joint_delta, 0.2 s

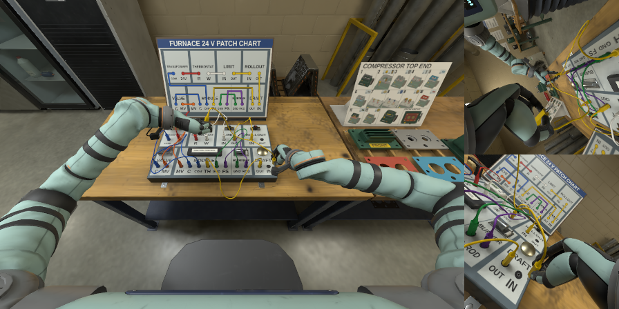R joints 44 60 -59 128 43 -84 107, 448 -167 95, 15 12 -98, 99 0 15, 0, tips 13 30 104, 21 48 106, 5 37 103. L joints 40 46 -25 109 112 -61 -90, 501 80 236, 73 -51 -46, 57 82 0, 3, tips 15 -27 91, 15 -47 92, 5 -37 52. Torso joints 288. Base. Head 0 49. Camera 113 -1 587, 59 0 -80, 0 -100 0

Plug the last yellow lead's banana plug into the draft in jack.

R497513505512506500500500t503507499i497491497m500501500 L500500500499500500499497t501493497i501506497m500500500 B500500500 E500499
